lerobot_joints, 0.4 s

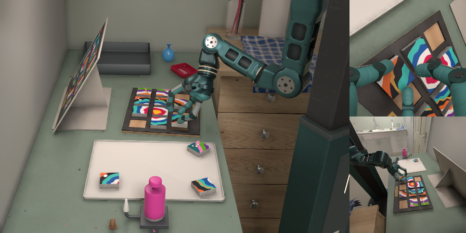R joints -24 -5 112 37 -111 33, 329 226 60, 33 45 -83, 94 -18 28, 40, tips 0 -32 152, 19 11 149, -27 15 152. Torso joints 780. Base. Camera -825 1038 850, 71 -50 -50, -55 -83 5
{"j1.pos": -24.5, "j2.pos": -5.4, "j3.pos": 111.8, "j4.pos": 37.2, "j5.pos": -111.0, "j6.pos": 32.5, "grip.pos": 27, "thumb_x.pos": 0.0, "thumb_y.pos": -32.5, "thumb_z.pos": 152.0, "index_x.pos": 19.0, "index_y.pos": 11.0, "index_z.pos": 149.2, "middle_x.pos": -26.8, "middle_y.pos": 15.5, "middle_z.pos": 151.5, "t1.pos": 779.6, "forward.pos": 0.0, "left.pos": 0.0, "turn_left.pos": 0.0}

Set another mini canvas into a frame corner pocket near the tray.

{"j1.pos": -24.7, "j2.pos": -5.3, "j3.pos": 109.7, "j4.pos": 36.2, "j5.pos": -109.4, "j6.pos": 32.5, "grip.pos": 17, "thumb_x.pos": 0.0, "thumb_y.pos": -25.9, "thumb_z.pos": 150.3, "index_x.pos": 18.4, "index_y.pos": 11.3, "index_z.pos": 149.1, "middle_x.pos": -18.4, "middle_y.pos": 10.8, "middle_z.pos": 148.7, "t1.pos": 779.6, "forward.pos": 0.1, "left.pos": 0.0, "turn_left.pos": 0.0}
